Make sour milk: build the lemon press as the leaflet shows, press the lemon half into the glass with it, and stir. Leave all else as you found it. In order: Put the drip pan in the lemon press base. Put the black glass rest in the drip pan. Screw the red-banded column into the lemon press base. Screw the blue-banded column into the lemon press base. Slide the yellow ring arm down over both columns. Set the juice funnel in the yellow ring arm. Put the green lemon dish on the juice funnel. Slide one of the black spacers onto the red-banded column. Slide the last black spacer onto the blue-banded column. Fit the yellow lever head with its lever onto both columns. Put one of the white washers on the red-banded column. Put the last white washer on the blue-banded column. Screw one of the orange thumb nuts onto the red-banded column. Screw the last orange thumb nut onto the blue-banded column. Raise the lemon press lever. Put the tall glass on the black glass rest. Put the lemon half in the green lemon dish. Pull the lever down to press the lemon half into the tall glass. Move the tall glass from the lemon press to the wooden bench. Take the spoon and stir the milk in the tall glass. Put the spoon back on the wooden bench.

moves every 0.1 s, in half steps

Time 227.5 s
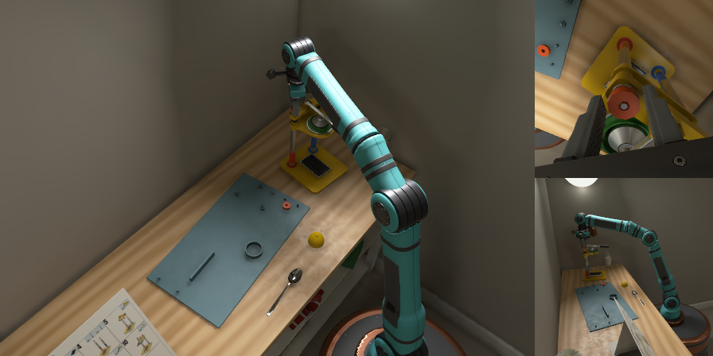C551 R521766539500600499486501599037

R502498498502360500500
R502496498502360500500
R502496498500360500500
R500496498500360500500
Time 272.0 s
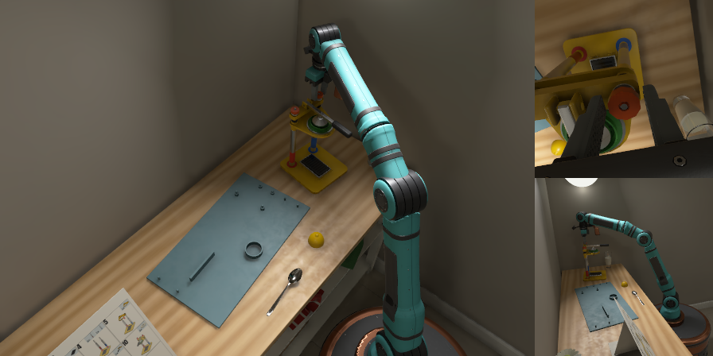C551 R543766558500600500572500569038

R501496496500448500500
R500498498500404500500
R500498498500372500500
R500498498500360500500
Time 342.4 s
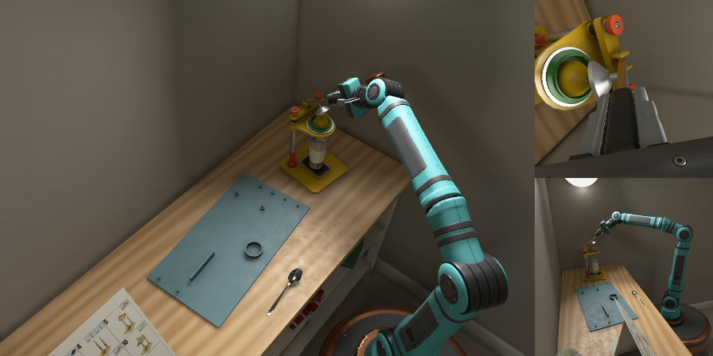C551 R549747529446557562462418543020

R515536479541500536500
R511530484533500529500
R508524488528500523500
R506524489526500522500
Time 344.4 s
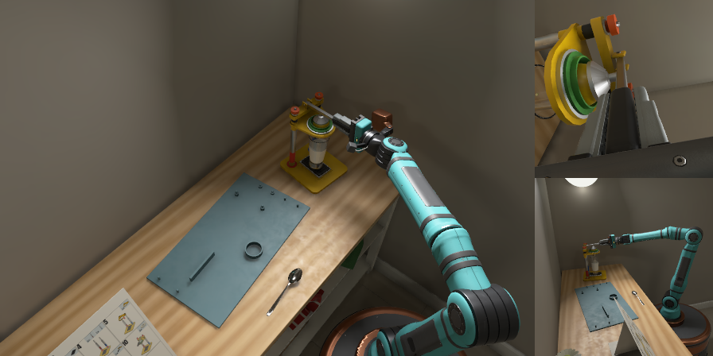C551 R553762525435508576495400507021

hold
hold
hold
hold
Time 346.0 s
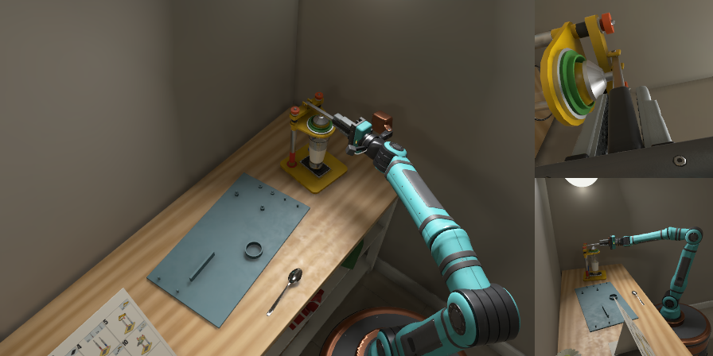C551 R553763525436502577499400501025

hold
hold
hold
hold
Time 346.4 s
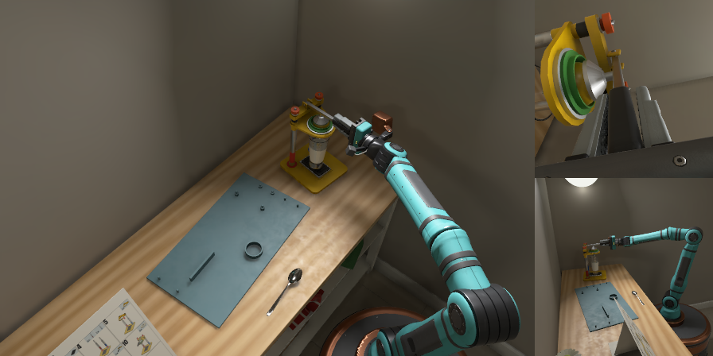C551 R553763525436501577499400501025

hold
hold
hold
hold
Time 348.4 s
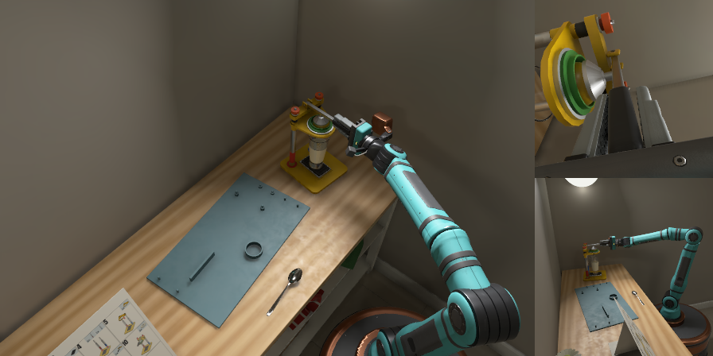C551 R554763525436499577501400499025

R495536495517494513500
hold
R495536497
hold
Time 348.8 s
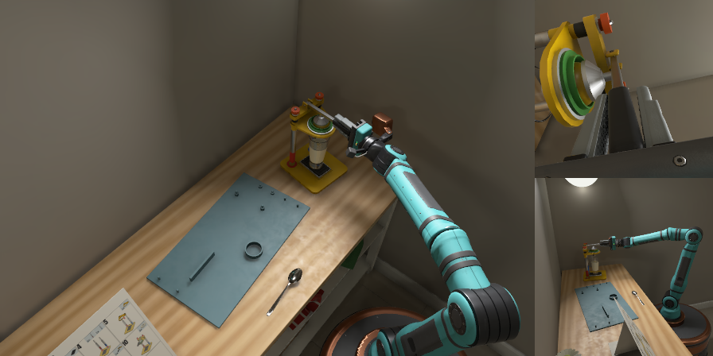C551 R554763525436497577501400498026

hold
hold
hold
hold
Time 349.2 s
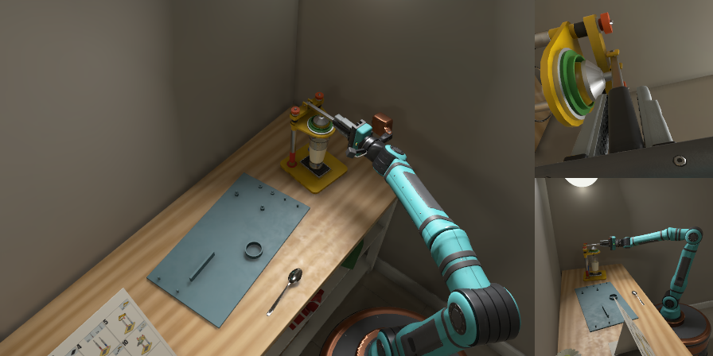C551 R554763525436497577501400498026

hold
R491544497510492510500
R487550498508490509500
R487546498503490504500
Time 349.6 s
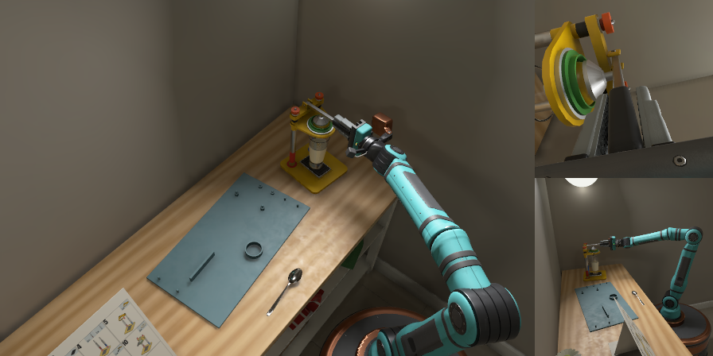C551 R554764525436499577501400499025

R499502504500500500500
hold
R500502502505500505500
hold
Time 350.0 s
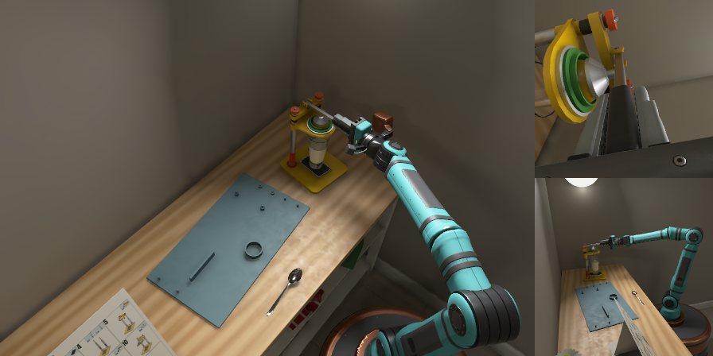C551 R554763525437505578497400504022

hold
R498506498512496508538
hold
hold
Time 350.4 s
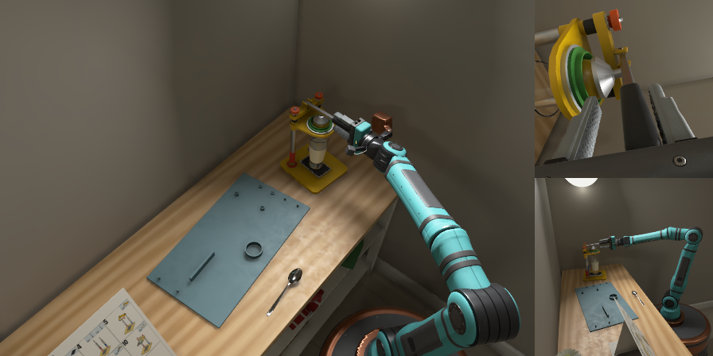C551 R553765526436504577497400503058

hold
hold
R509492484
R527494467500498500500
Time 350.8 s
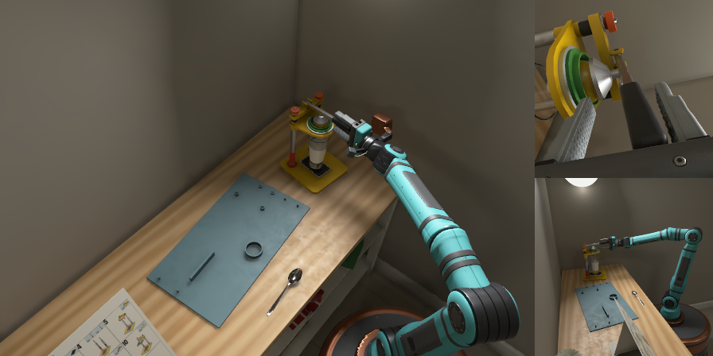C551 R554764525436500577500400500060

R545492443500496498500
R558492427497496496540
R565492418494496499540
R567494417487496504540
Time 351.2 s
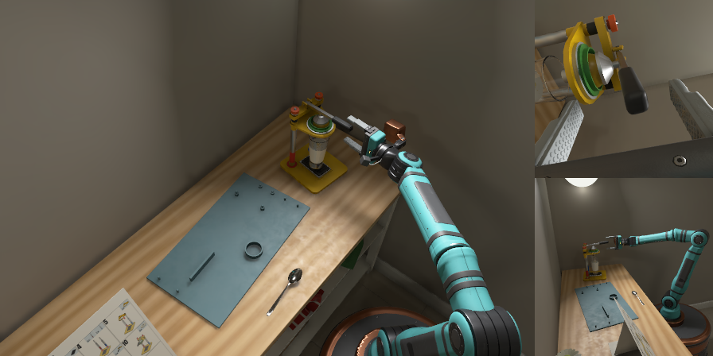C551 R564763513434502575499400502096

R562500438473494519520
R556508470456494536500
R541524505440496551500
R524542534429498559500
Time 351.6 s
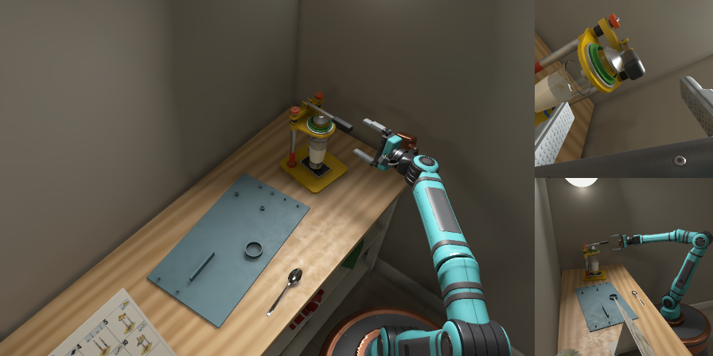C551 R572766509431507572519406527105

R506560548423498562500
R491574552422500562500
R474588549420500563500
R461598545419502561500
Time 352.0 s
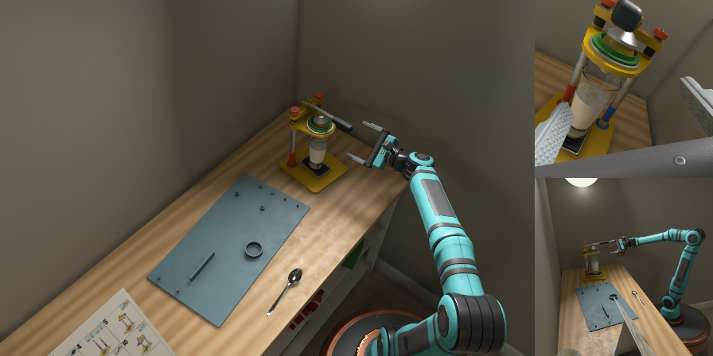C551 R570778517427513567548440564105

R443602544419504559500
R425600548422504554500
R419582547435504544500
R426558543453504531500
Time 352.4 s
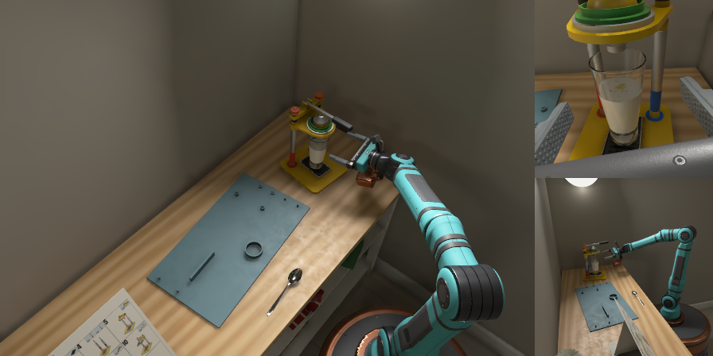C551 R558795526424519562561488578105

R449530531472502517500
R472512515
hold
hold
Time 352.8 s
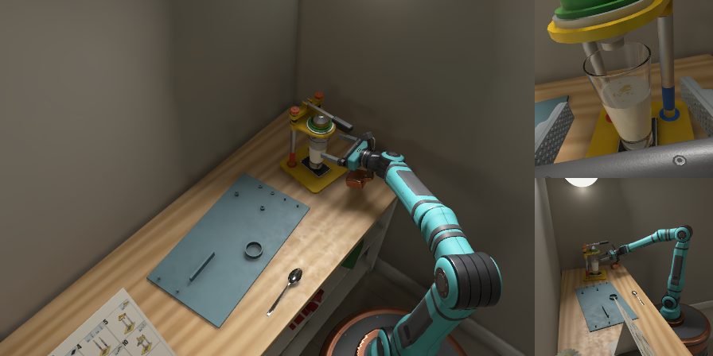C551 R553797528423520561562498578105

hold
R480502514496502499500
R460508527493502495500
R442514540491502495500
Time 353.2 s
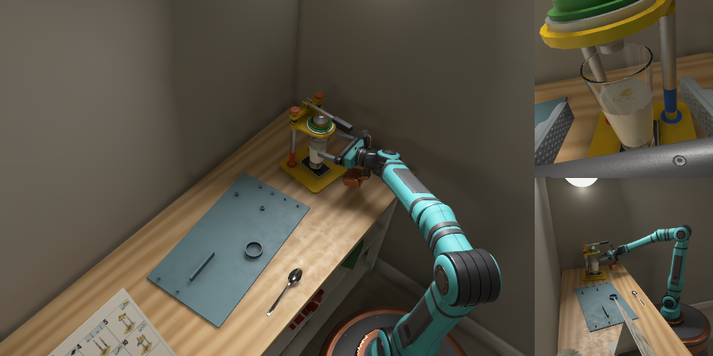C551 R549798531424523561562499578105

R438518543
R448514538
R460512529500500498500
R476504516
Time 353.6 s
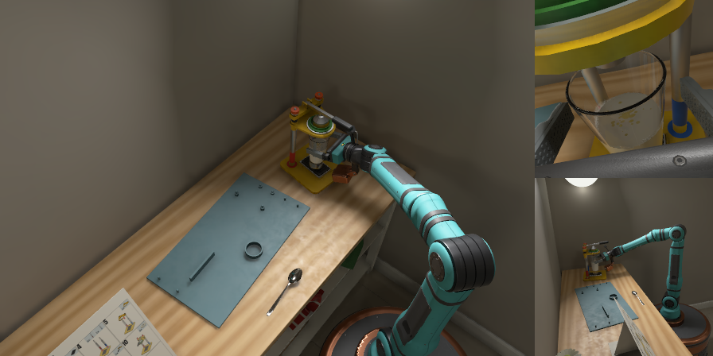C551 R541801538425525561563500578105

R489500508
hold
hold
R500498498500500500494
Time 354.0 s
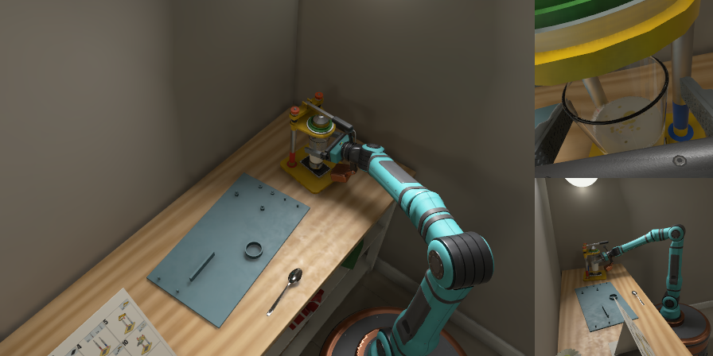C551 R540801539425525561563500578105

hold
hold
R500498498500500500494
hold
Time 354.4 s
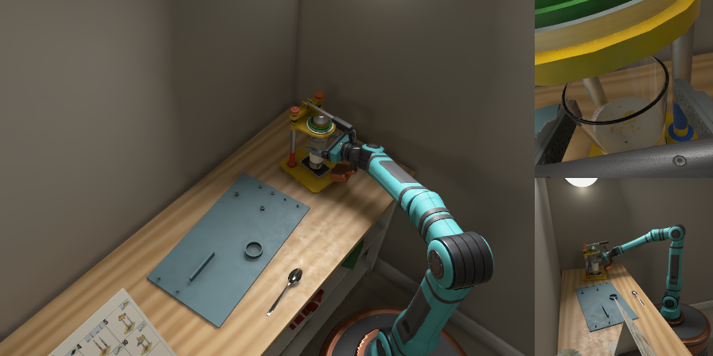C551 R540801539425525561563500578093

R502498498500500500494
hold
R502496498500500500494
hold
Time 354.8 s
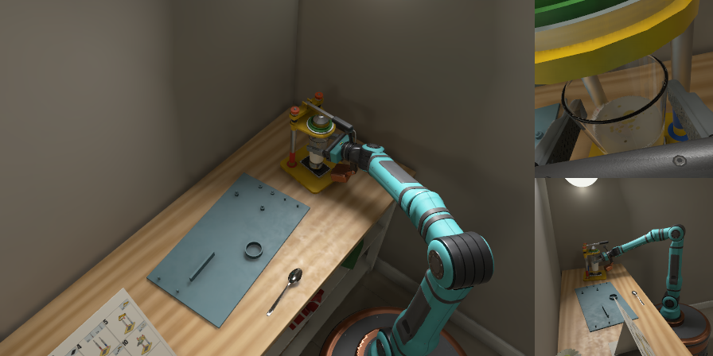C551 R540801539425525561563500578081

R500496498500500500494
hold
R499498496500500500494
hold
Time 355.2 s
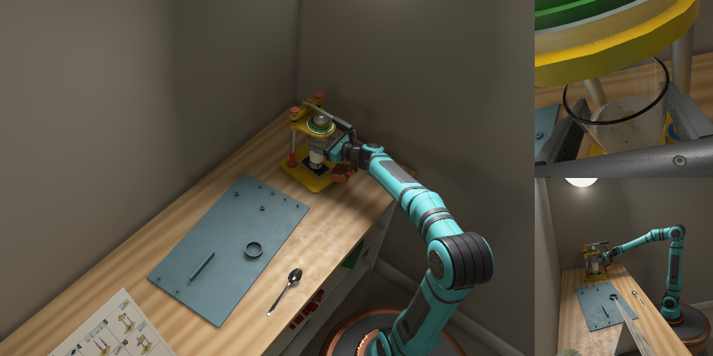C551 R540801538425525561563500578072

R500498498500500500494
hold
hold
hold
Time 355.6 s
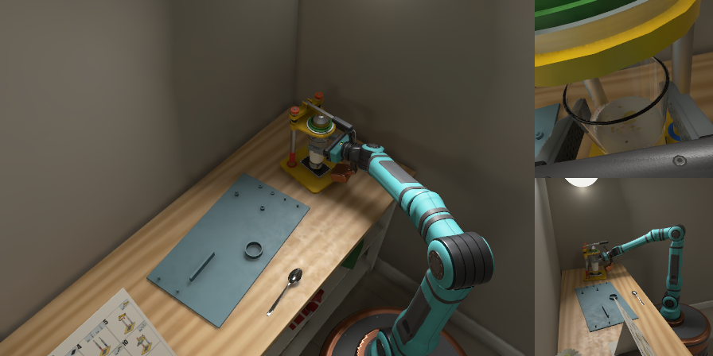C551 R540801538425526561563500578072

hold
R508494490
R519490482
R532488472
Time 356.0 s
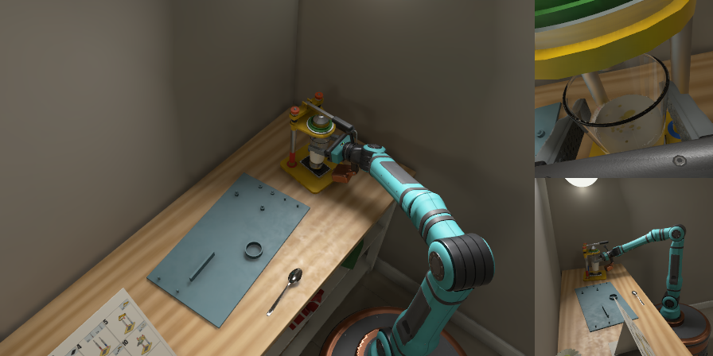C551 R542801537425526561563500578072

R541490465
R544492462
R544496462
R544494462
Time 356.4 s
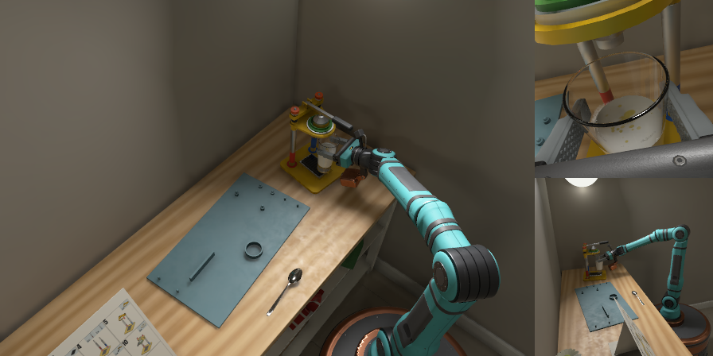C551 R549800531425526561563500578072

R544494462
R542494462
R544494462
R543496464
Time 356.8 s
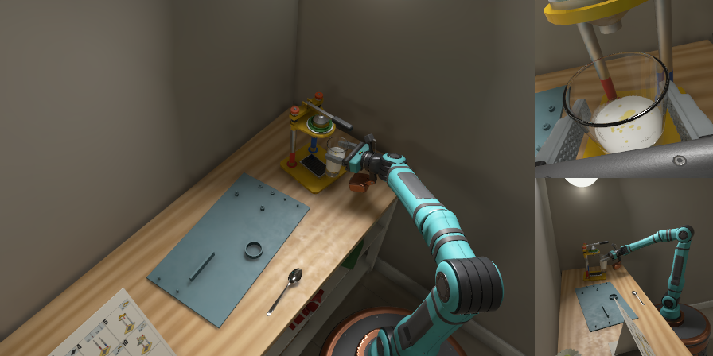C551 R556800525425526561563500578072

R544496464
R546494470502504502500
R549490479502508502500
R556486505500514500500
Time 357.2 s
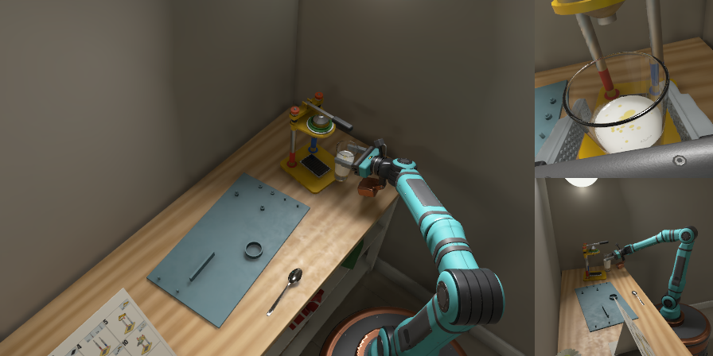C551 R564800521426525563565500576072

R564482531500518500500
R578482562500522500500
R591486578500522502500
R602488584500522502500
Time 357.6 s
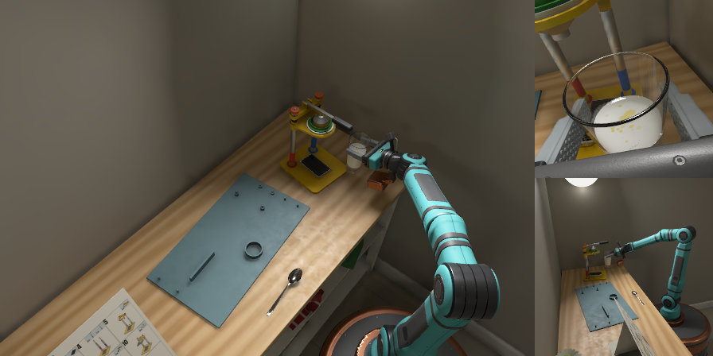C551 R577798531434526571573500568072

R608494585500522502500
R607500579502520500500
R597508570500518500500
R578518553500516502500
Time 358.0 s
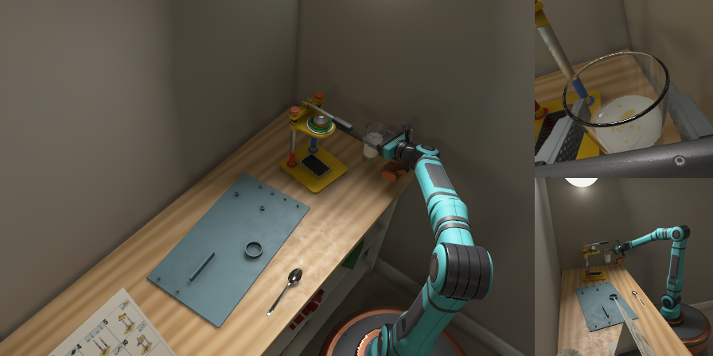C551 R594799544442526577580500560072

R555528537500514502500
R532538519
R514542508
R502540500
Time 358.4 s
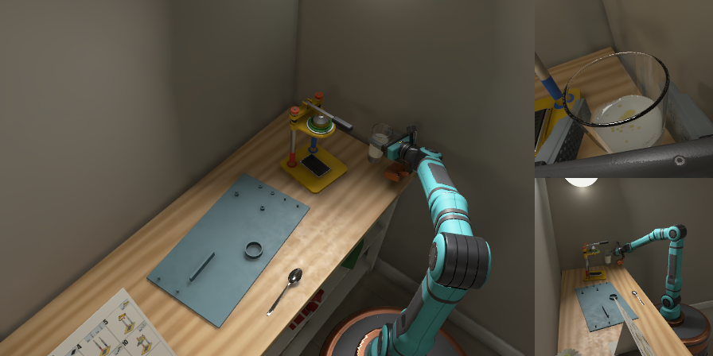C551 R600806548446525580583500556072

R500530498
R499516496
hold
hold
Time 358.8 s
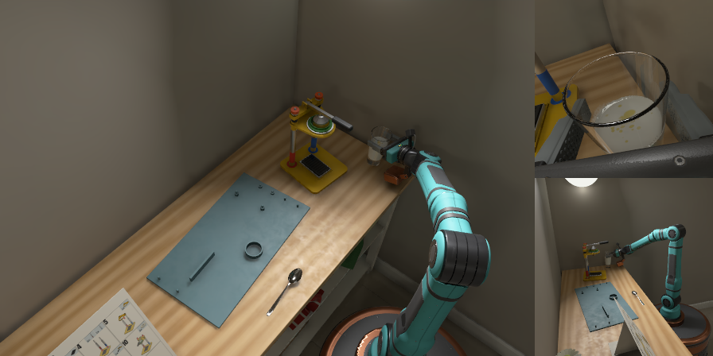C551 R600809548446525580583500556072

hold
R498504498500500500533
R501504494
R510498478
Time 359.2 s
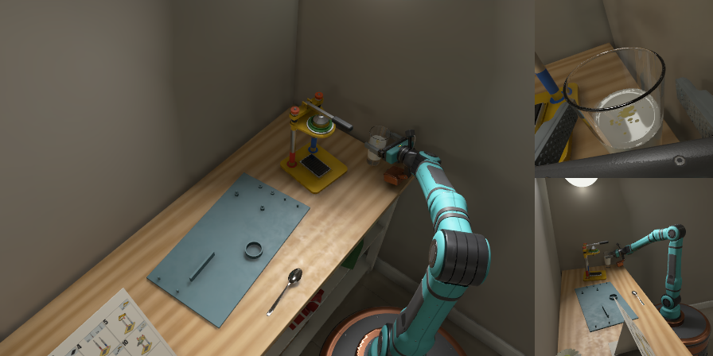C551 R600809548446525580583500556105

R525488459
R536478441
R543476434500500498460
R539478432501498494460
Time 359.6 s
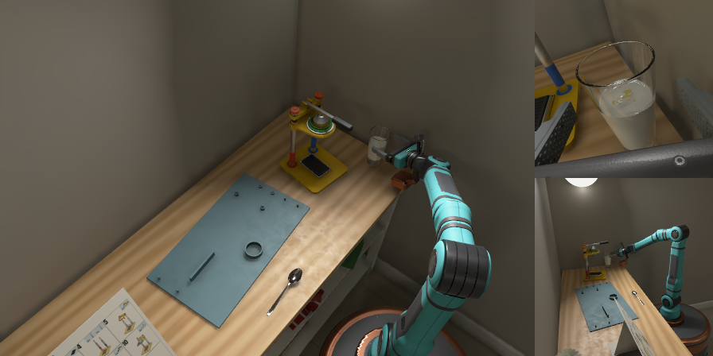C551 R606806539446525580583500556088

R531484436503496483460
R513494437510488464460
R493502434516478442476
R471512424520466426500
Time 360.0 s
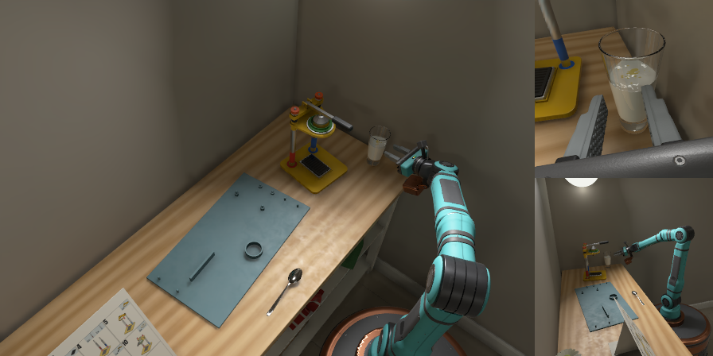C551 R608806529446532578576478562035

R452518413522458417500
R436522401522450417500
R427524393523444421500
R420524390522438425500
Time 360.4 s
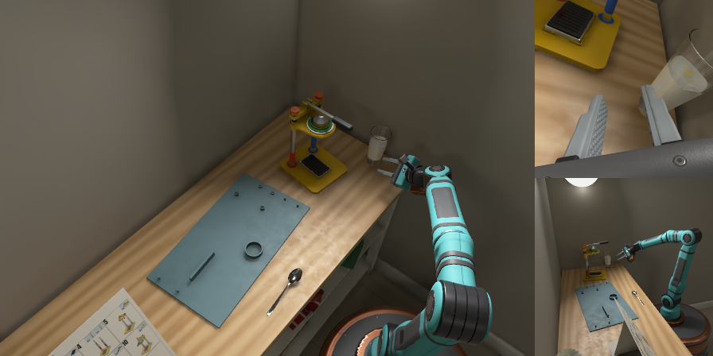C551 R597810512444549567536442573035

R415526387522434429500
R411524386525430435500
R409522384526426439500
R407520384529422442500
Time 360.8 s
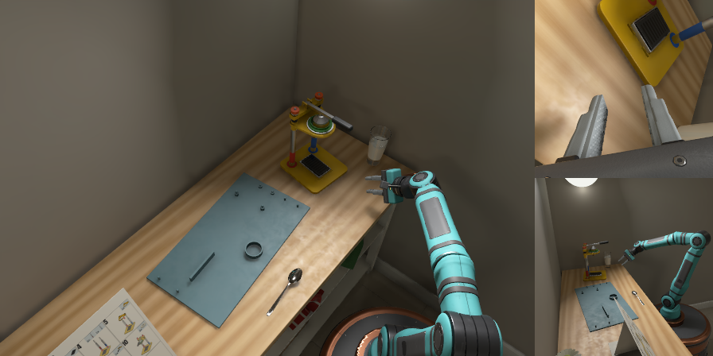C551 R583814493441562552481427566035

R407520384529420446500
R407518386532420450500
R408516388533418454500
R408514390533418456500
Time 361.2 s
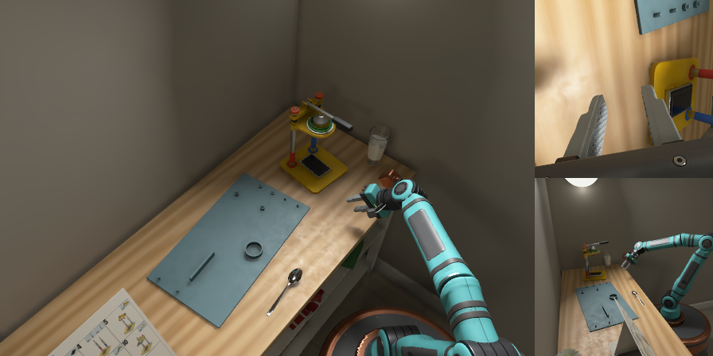C551 R567818475441572537436430532035

R410512392533418458500
R413510395534418462500
R418508401532420464500
R421508406531422466500
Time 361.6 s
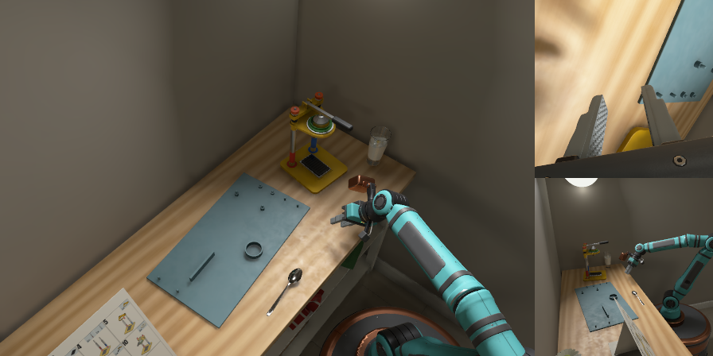C551 R553820458445579525417447484035

R424508412531426468500
R426506413529426471500
R429506417527428471500
R429504417525428471500
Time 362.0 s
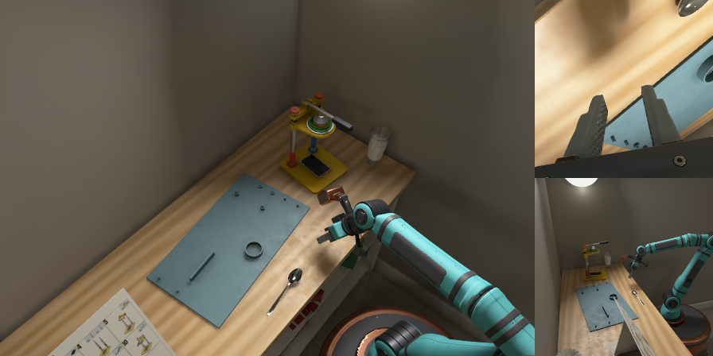C551 R541821443451586517425469442035

R429504419525426471500
R427504417525424471500
R427504417525422471500
R426504415525418469500
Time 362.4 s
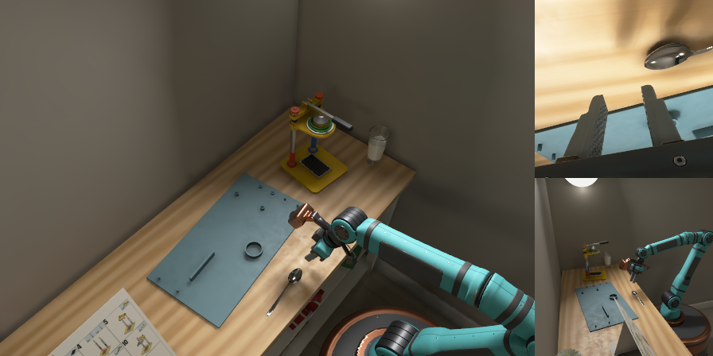C551 R529822430461591512454492412035

R424504414523414468500
R424504412520412466500
R424504412519410466500
R426504413515408467500
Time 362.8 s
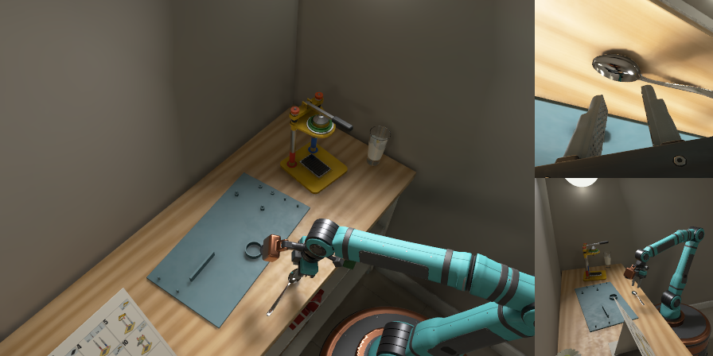C551 R517823416475596508504510401035

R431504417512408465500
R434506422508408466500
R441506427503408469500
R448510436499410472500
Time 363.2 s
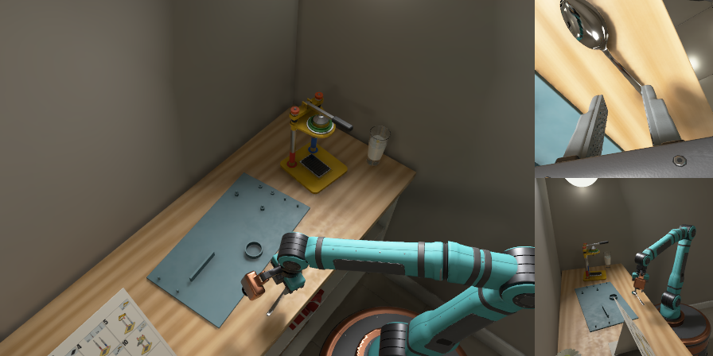C551 R507824403490599505556509418035

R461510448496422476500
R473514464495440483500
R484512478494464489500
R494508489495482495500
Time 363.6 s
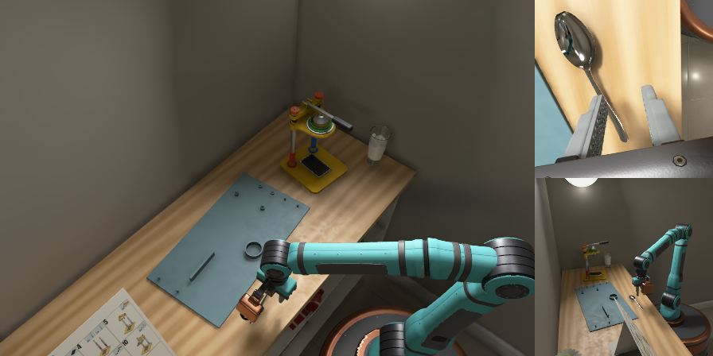C551 R502826397499600501580501440035

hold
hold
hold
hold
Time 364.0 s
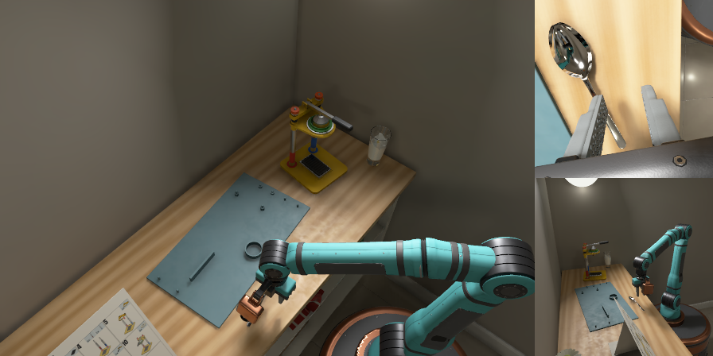C551 R502827397500600500581500442035

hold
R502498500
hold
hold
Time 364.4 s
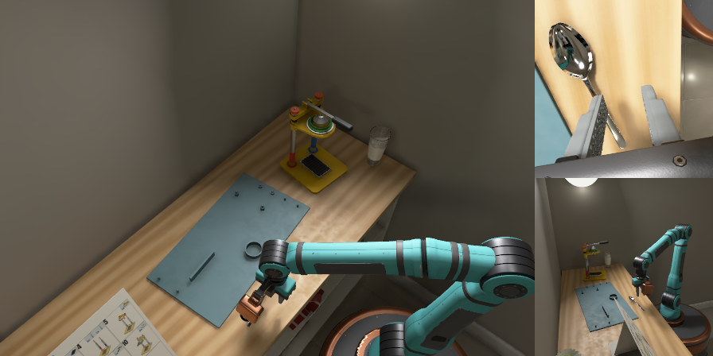C551 R502827397500600500581500442035

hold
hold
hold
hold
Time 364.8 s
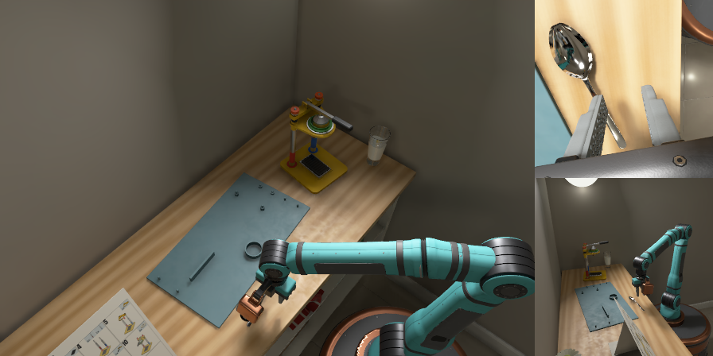C551 R502827397500600500581500442035

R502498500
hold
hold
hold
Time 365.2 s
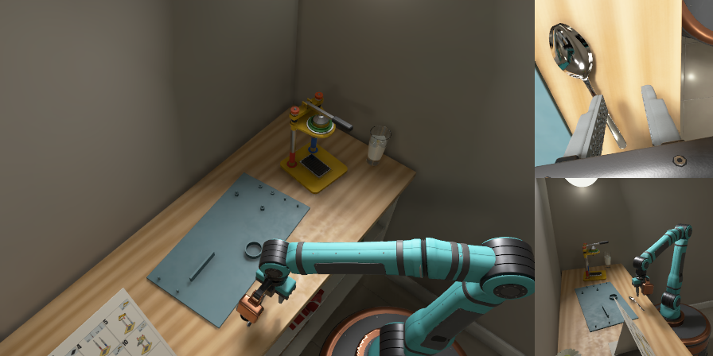C551 R502827397500600500581500442035

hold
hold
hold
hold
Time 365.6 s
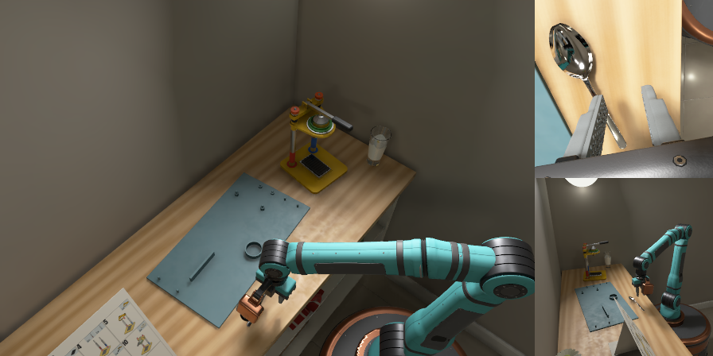C551 R502827397500600500581500442035

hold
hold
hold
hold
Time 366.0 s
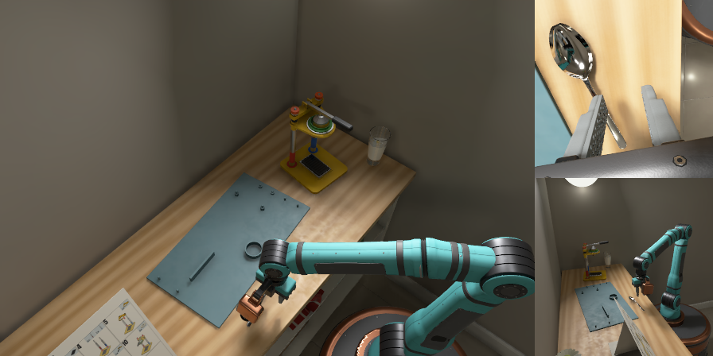C551 R502827397500600500581500442035

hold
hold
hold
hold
